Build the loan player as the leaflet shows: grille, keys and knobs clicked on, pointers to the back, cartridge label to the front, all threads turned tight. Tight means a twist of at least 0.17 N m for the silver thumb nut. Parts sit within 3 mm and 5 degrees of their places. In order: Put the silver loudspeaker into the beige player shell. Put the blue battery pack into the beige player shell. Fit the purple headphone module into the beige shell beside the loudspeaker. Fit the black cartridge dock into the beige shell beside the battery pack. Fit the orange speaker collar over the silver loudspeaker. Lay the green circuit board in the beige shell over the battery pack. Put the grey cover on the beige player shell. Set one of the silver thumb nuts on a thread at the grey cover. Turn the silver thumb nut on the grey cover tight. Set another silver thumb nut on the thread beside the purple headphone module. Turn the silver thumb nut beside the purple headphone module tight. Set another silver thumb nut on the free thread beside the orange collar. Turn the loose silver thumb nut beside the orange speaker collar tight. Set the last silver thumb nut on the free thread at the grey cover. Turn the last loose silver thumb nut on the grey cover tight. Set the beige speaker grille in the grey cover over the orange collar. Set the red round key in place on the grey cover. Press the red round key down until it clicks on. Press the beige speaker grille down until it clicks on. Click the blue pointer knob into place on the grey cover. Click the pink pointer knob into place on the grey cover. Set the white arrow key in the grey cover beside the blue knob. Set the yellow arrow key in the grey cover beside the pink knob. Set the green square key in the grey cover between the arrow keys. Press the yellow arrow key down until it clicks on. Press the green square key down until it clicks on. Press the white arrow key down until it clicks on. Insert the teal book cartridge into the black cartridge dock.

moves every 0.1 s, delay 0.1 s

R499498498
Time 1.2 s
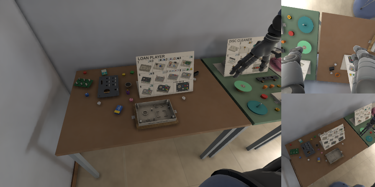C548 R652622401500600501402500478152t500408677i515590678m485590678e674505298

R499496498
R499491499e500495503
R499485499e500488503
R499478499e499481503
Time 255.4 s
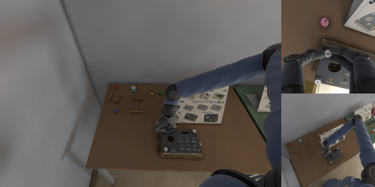C548 R538716360499600502598501522012t500480658i515513659m485515661e633575359

R499499498500550500500
R499499498500550500500
R499499498500550500500e505507495
R499499499500550500500
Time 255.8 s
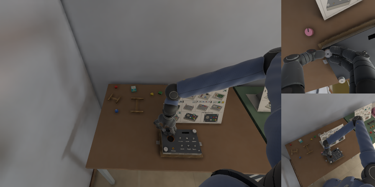C548 R538716360499600502582502443011t500480658i515513660m485515661e635578357

R499499499500550500500
R499499499500550500500e505506495
R499499499500550500500
R499499499500550500500
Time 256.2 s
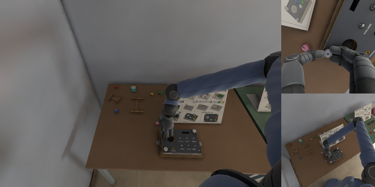C548 R538716360499600502531502405011t500480658i515513660m485515661e636581356

R499499499500550500500
R499499499500550500500e504506495
R499499499500550500500
R499499499500551500500
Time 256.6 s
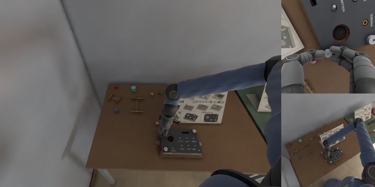C548 R538716360499600502451501413011t500480658i515513660m485515661e637584354

R499499499500551500500e504507495
R499499499500550500500
R499499499500550500500
R500499499500550500500e503505495
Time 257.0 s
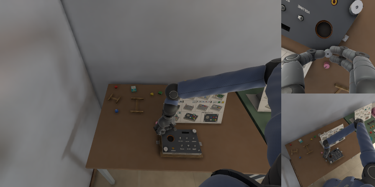C548 R537716360499600502405499469011t500480658i515513660m485515661e638586352

R500499499500550500500
R500499499500550499500
R500499498500550499500e503506496
R499499499500550500500
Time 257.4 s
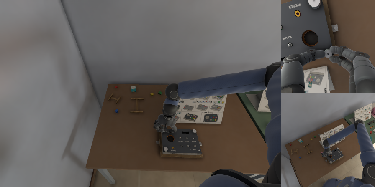C548 R538716360499600502409498541011t500480658i515513660m485515661e639589351

R499499499500550500500
R499499498500550500500e504506495
R500499498500550500500t500516492i500485491m500483490
R500499499500544500500
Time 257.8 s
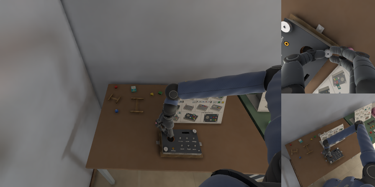C548 R537716360499600502459498591011t500480658i515514660m485515661e640592349

R500499499500526500500
hold
hold
R499499499500496500500t500514493i500486492m500485491e500496501
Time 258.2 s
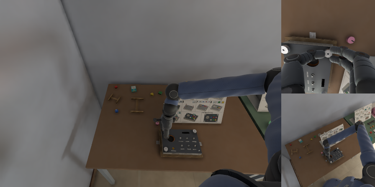C548 R538716360499600502500498600011t500480658i515513660m485515661e640594348

R499499499500490500500t500507497i500493497m500493496
R499499499500475500500t500499500i500501500m500501500
R499499499501460500500t500498500i500502500m500502500
R499499499501452500500t500497500i500503500m500504500e500494502
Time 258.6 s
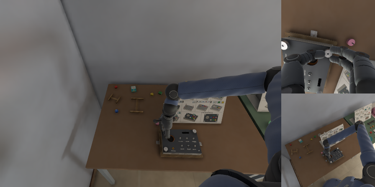C548 R537716360499600502483498599012t500480658i515514660m485515661e640593349

R499499500500451500500t500496500i500505500m500505500
R499498500500451499500t500496500i500507500m500507500
R500499499500451499500i500505500m500504499e500493503
R499499499500452500500t500499500m500501499
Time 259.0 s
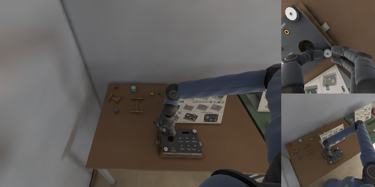C548 R537716360499600502423498564022t500475658i515519660m485520661e639590350

R499498499500452500500t500502500
R500498499500451500500e500493502
R500498499500451500500
R499499499501452500500
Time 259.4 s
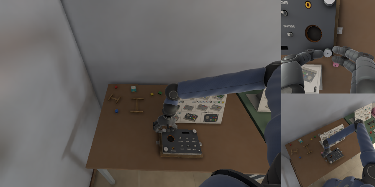C548 R537716360499600502400499497023t500476658i515521660m485522660e638588352

R498499499501452500500e498494503
R499499498500452500500
R499498499500451499500
R500498499500451500500e499493502
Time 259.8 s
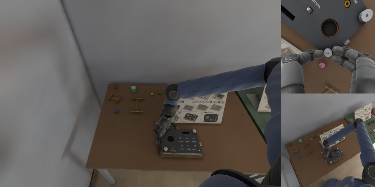C548 R537716360499600502420500439022t500476658i515521660m485522660e638585353

R499498498500452500500
R499498499501452500500
R499499499501451500500e498493503
R499499499500451500500
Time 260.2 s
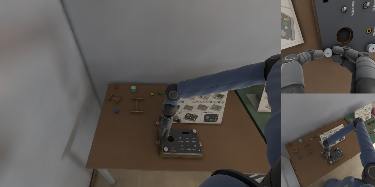C548 R537716360499600502488502401022t500477658i515521660m485522660e637583355

R499499499500452499500
R500498499501452500500e499492502
R500498499500452500500
R500498499500452500500
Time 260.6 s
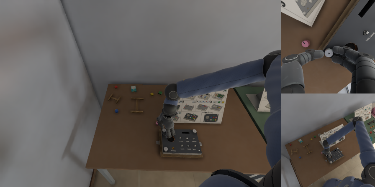C548 R537716360499600502549502413022t500477658i515521660m485522660e635579357

R499499499500452500500
R499499498500451500500e497493503
R499498499501451500500
R499498499501452500500
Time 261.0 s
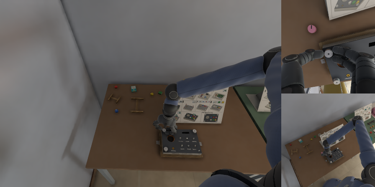C548 R537716360499600502597502475022t500477658i515521660m485522660e634576358

R499499498500452500500e496491504
R499499498500451499500
R499498500501451499500
R500498499500452500500
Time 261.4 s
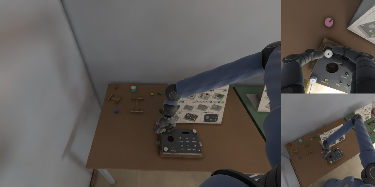C548 R537716360499600502589500545022t500477658i515521660m485522660e631572361

R500498499500453500500e498492502
R500499499500468500500
R499499499500486500500
R499499499
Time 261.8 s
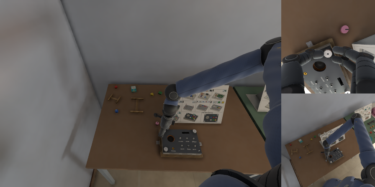C548 R538716360499600502549499587022t500477658i515521660m485522660e630570362

hold
Rt500502500i500497500m500497500
Rt500505500i500495500m500495500
R499499498500501500500i500495500m500495500
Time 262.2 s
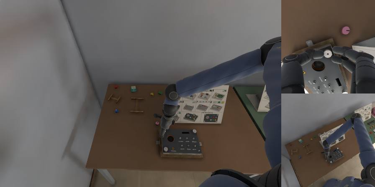C548 R538716360499600502544499590020t500477658i515520660m485520660e630570362

Rt500499500i500495500m500495500
R500499499500502500500i500495500m500495500
R500499499500507500500i500495500m500499500
R499499498500514500500i500495500
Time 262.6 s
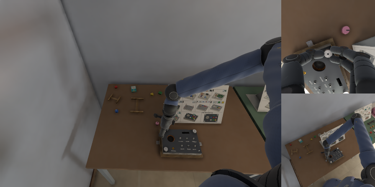C548 R538716360499600502546499589015t500478658i515515660m485516661e630570362

R499499498500527500500t500501500i500499499m500499499
R499499498500540499500t500507497i500496497m500494497e504507497
R500499498500548499500t500513494i500492495m500489495
R500499498500551500500t500517491i500487492m500484492e507508494
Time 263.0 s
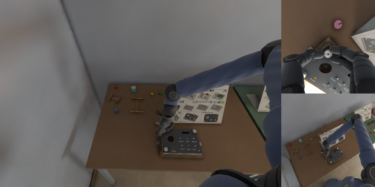C548 R537716360499600502581500559012t500479658i515512660m485516661e631572361

R500499498500551500500m500484491
R500499498500550500500t500516491i500485492m500483491
R499499498500550500500e507508494
R499499498500551500500
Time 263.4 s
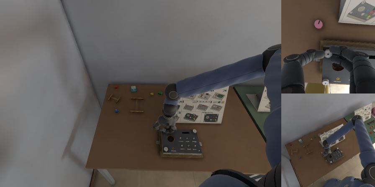C548 R538716360499600502600501499012t500480658i515512660m485516661e633575359

R498499498500551500500
R498499498500550500500e506508494
R498499498500550500500
R499499498501550500500e505506495
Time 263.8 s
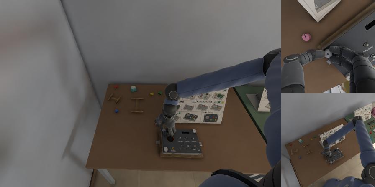C548 R538716360499600501566502425011t500480658i515512661m485516661e634579357

R499499498501551500500
R499499498500551500500
R499499499500550500500e504507495
R499499499500550500500
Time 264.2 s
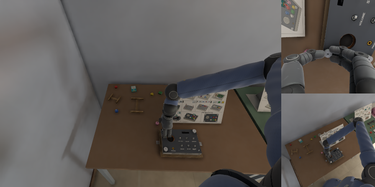C548 R538716360499600502507502400011t500480658i515512661m485515661e636582355

R499499499500550500500
R499499499500550500500e505507494
R499499499501550500500
R499499499501550500500
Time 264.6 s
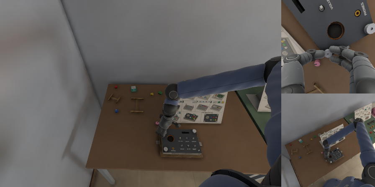C548 R538716360499600501432500427011t500480658i515512661m485515661e637585354

R499499499500550500500e505506495
R499499499500550500500
R500499499500551500500e503504496
R500499499500551500500
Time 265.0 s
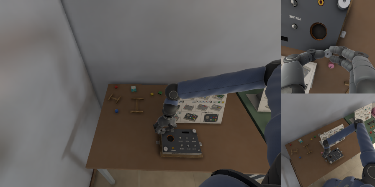C548 R537716360499600502400499492011t500480658i515512661m485515661e638587352

R500499499500550500500
R500499498500550500500
R500499498500550500500e504505495
R499499499500550500500
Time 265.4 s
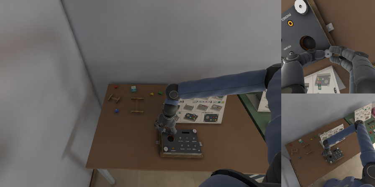C548 R538716360499600502421498561011t500480658i515512661m485516661e640590350

R500499499500550499500
R500499498500550500500e502505496
R500499498500547500500t500516491m500483489
R500499498500530500500
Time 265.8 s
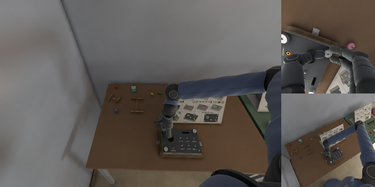C548 R537716360499600502474498596011t500480658i515512661m485516661e640592349

hold
R500499498500502500500
hold
hold
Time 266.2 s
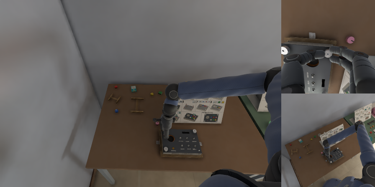C548 R537716360499600502501498600011t500480658i515512661m485516661e640593348

R500499498499496500500t500512494i500489493m500486492
R500499498500490500500t500504498i500496498m500495498
R500499498500474500500t500499500i500501500m500501500
R500499499500459500500t500498500i500502500m500502500e500493502
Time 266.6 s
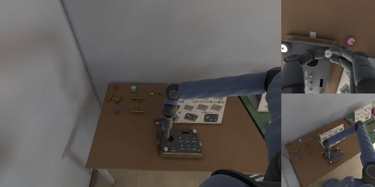C548 R537716360499600502491497600012t500480658i515512661m485516661e640593348

R500499499500452500500t500496500i500503500m500504500
R499499499500451499500t500495500i500504500m500505500
R499499499500450499500t500495500i500509499m500505499e498494504
R499499499500451500500t500499500
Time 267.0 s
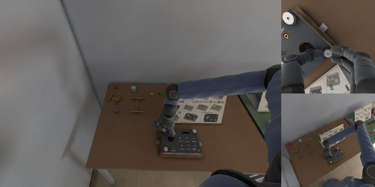C548 R537716360499600502436498577019t500476658i515516661m485519661e640591350

R499498499500451500500t500502500i500504499
R499498499500452500500e500494502
R499498499501452500500i500499500
R499499499501451500500m500499500e500493502
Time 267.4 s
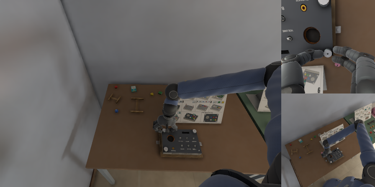C548 R537716360499600502400499507024t500476658i515522660m485522660e639589351

R500499498500451500500
R499498500500451500500
R499499499500452499500e499493504
R499499498500452499500
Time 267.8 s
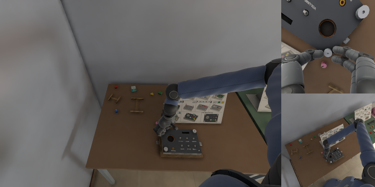C548 R537716360499600502420500439023t500476658i515522660m485521660e638586352

R499498499500451500500
R499498499500451500500e501492502
R499498499501452500500
R499499499501452500500
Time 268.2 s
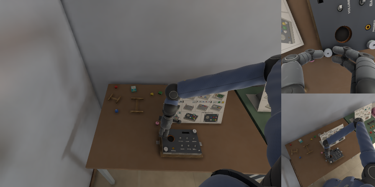C548 R538716360499600502471501404023t500476658i515522660m485521660e637583354

R499499498500451500500e499492503
R499499499500451500500
R499498500501451500500
R500499499500451499500
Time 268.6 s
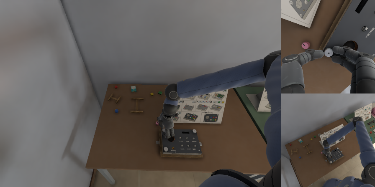C548 R537716360499600502549502413022t500476658i515522660m485521660e635580356

R500498498500452499500e497492504
R499498499500452500500
R499498499500451500500e499491503
R499499499500451500500
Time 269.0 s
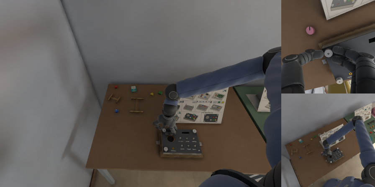C548 R537716360499600502594502466022t500476658i515522660m485521660e634577358

R499498499501452500500e497492503
R499499499501452500500
R500499498500451500500
R500498499500451500500e498490503
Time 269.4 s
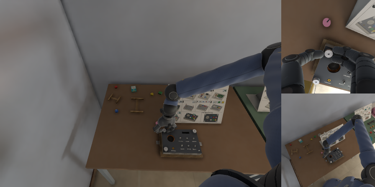C548 R537716360499600502596500528022t500476658i515522660m485521660e632574360

R499498499500452500500
R499498499500453500500
R499499499500467500500
R499499499500486500500
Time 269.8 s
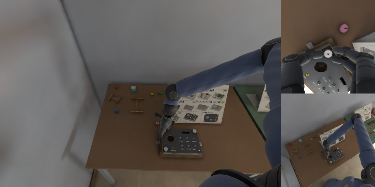C548 R538716360499600502549499587022t500476658i515522660m485521660e630570362

hold
hold
R500499499t500502501i500497500m500497500
R500499498500501499500t500505501i500495500m500495500
Rt500505500i500495500m500495500
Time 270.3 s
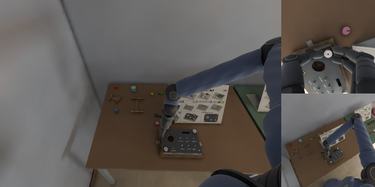C548 R537716360499600502544499590022t500477658i515521660m485521660e630570362

R499499499500503500500t500499500i500495500m500495500
R500499499501508500500i500495500m500495500
R500499499501516500500i500495500m500499500
R499499499500530500500i500495500e504504497
